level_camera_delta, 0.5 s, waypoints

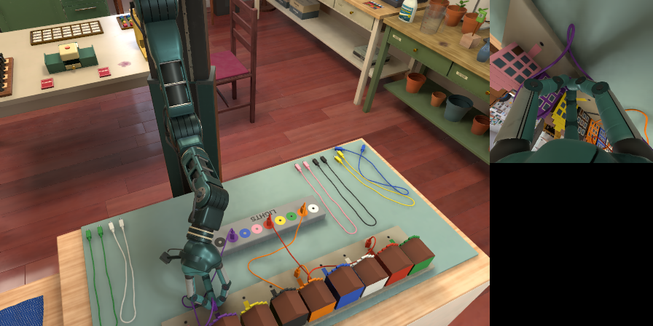R -76 814 370, 22 85 -48, 69 21 69, 1, tips 0 -13 152, 0 0 148, -11 7 152. Base. Camera 1708, 0 70 72, 100 0 0

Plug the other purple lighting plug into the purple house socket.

R503513498501500507506t500518490i485491488m523487484 B500500500
